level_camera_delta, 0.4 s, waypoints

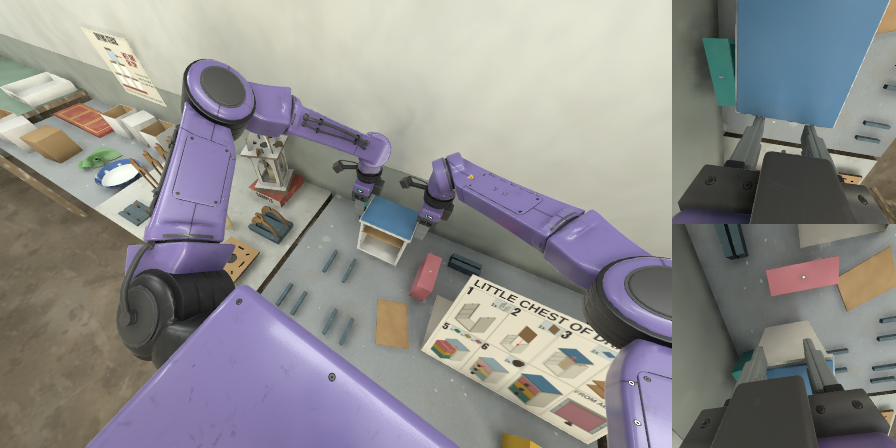R 254 548 375, 1 100 -1, -48 0 -88, 50. L 87 547 464, -1 100 1, -48 0 -88, 50. Base. Camera 772, 0 82 58, 100 0 0

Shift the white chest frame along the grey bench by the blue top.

R495497501501500502499 L504497496499500498500 B489500500
